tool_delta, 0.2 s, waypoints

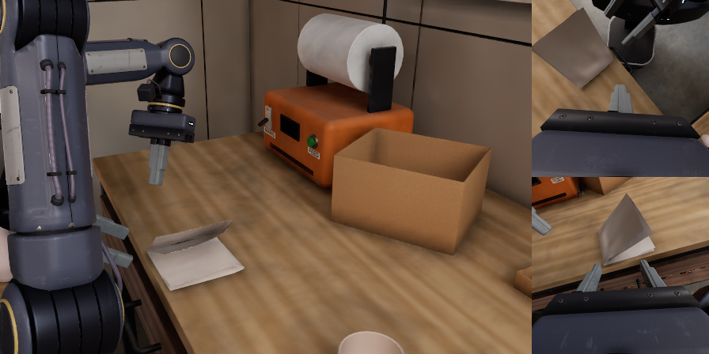R -238 452 769, 78 56 29, 29 10 -95, 70. L -204 396 912, -13 91 -40, -95 0 32, 0. Camera 1383, 0 40 92, 100 0 0

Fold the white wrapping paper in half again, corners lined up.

R493497505508507487500 L524486514500500500500
